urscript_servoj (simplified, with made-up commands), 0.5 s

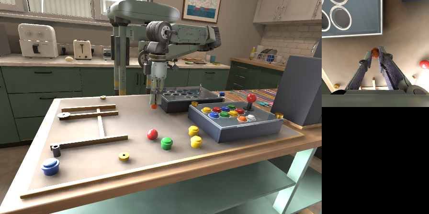R joints -46 111 81 116 66 89 -157, 628 -114 73, 0 0 -100, 100 -8 0, 17. Torso joints 607. Base. Camera 1235 -357 305, -85 38 -38, 38 92 8
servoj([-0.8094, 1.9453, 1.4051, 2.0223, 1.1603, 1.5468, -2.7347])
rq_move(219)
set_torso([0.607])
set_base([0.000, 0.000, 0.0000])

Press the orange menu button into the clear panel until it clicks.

servoj([-1.0166, 1.9488, 1.2557, 2.0149, 1.0923, 1.6685, -2.5785])
rq_move(236)
